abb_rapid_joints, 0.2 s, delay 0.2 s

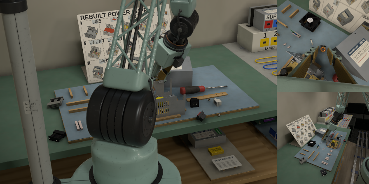R joints 22 34 134 91 25 -152, 649 -93 42, 34 32 -88, 68 -74 0, 43. Torso joints 67. Base. Camera -895 -55 816, 89 1 -46, 0 -100 -3
MoveAbsJ [21.8,33.7,133.9,90.8,25.1,-152.3], vmax, fine, tool0;
g_MoveTo 42.8;
Set_torso [66.5];
Set_base [0.0,0.0,0.0];

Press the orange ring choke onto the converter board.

MoveAbsJ [21.8,33.7,134.1,91.6,25.1,-153.3], vmax, fine, tool0;
g_MoveTo 20.8;
Set_base [0.1,-0.2,0.0];
